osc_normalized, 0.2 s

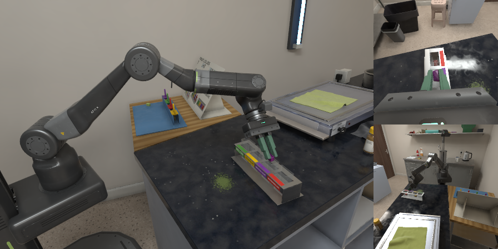R 602 -529 909, -24 -62 -75, -94 35 1, 15. Base. Camera 4 -862 1366, 55 70 -45, 76 -64 -8

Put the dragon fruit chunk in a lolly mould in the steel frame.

[0.000, 0.000, 0.000, 0.000, 0.000, 0.000, 0.45, 0.000, 0.000, 0.000]
